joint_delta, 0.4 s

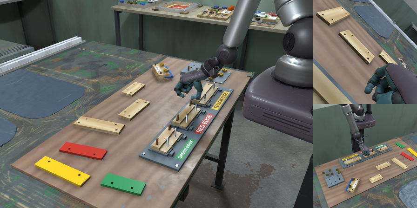R joints 42 53 21 128 -35 -30 -21, 441 -39 57, 8 2 -100, 92 39 8, 14, tips 19 25 105, 18 64 108, 7 44 74, -10 40 66, -21 39 60. Torso joints 778. Base. Camera -96 808 602, 55 -67 -50, -77 -64 1

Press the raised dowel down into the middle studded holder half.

R527492503510473504506494t498506501i500500500m500500500r500500500l500500500 B500500500
